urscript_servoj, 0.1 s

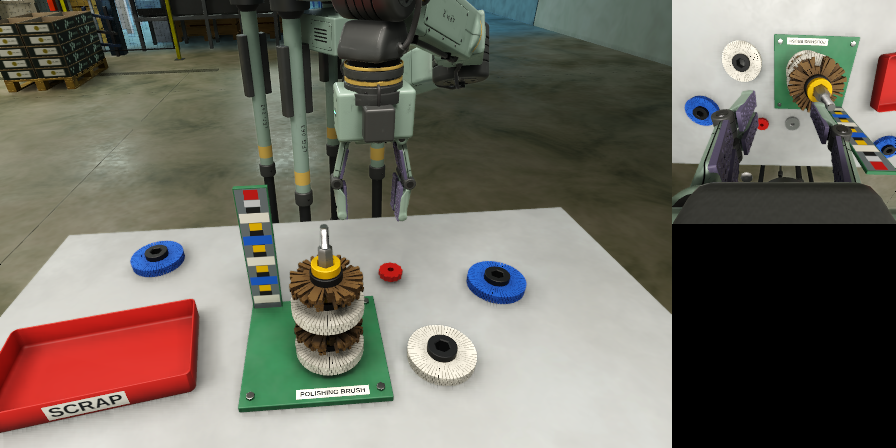R joints 6 112 80 61 75 109 139, 693 -377 296, 0 0 -100, -50 -87 0, 60. Torso joints 616. Base. Camera 1049 -675 563, -69 47 -54, 58 82 -3
servoj([0.0982, 1.9542, 1.3909, 1.0688, 1.3091, 1.8983, 2.4202])
rq_move(127)
set_torso([0.616])
set_base([0.000, 0.000, 0.0000])

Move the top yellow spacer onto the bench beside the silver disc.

servoj([0.1706, 1.9631, 1.3998, 1.0462, 1.3050, 1.9016, 2.3706])
